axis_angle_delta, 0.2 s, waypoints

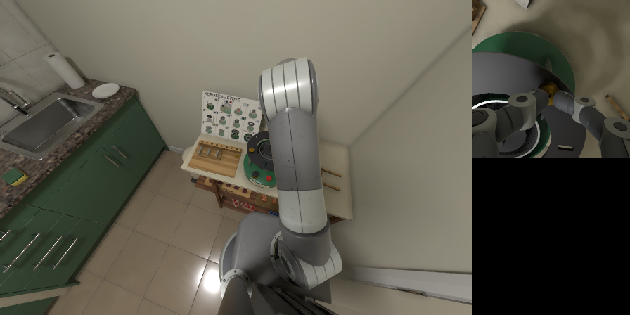R 642 88 1053, 2 -2 -100, 53 -85 2, 4, tips 0 -15 173, 30 96 175, 0 12 175, -30 105 172. Base. Camera 7 172 1709, 53 12 -84, 23 -97 0

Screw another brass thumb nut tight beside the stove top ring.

position: -0.1 0.0 -0.5; rotation: -0.01 0.01 -1.00 26.2; gripper: 0.0; thumb: 0.0 1.8 -0.8; index: 0.0 0.0 0.0; middle: 0.0 -3.1 -1.8; ring: 0.0 0.0 0.0
base: 0.0 0.0 0.0
